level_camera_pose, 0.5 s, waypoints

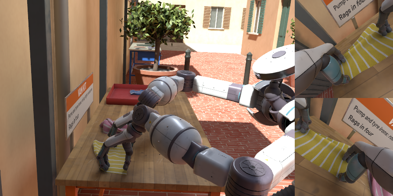R -92 587 1337, 0 100 0, -100 0 0, 55, tips 21 20 153, 30 96 155, 6 96 154. L -102 583 1104, 0 100 -1, 100 0 -9, 56, tips 21 -20 153, 30 -96 155, 6 -96 155. Base. Camera 1459, 1 26 97, 100 -4 0
R477647584500600500400500500055t500500500i500500500m500500500 L474646526500600499600500491056t500500500i500500500m500500500 B500500500

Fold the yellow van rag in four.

R477648584500600500400500500052t501502500i500498500m500499500 L474647526500600499600500491051t500497500i500503500m500501500
